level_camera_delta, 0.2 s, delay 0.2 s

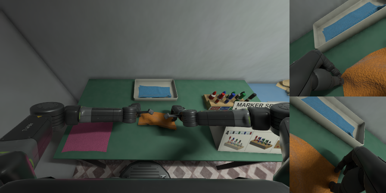R 181 662 347, -7 100 1, 1 -1 100, 13, tips 15 24 125, 15 62 127, 7 43 74, -10 40 66, -21 39 59. L -34 659 362, 14 99 0, 3 0 -100, 0, tips 15 -42 126, 16 -55 126, 6 -45 63, -10 -43 56, -22 -42 51. Base. Head 0 52. Camera 678, 0 79 62, 100 0 0

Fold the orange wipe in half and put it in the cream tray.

R500504497499500500487t502524494i504475491m500500498r500500498l500500498 L500500500t503474490i505526489m500500500r500500500l501501500 B500500500
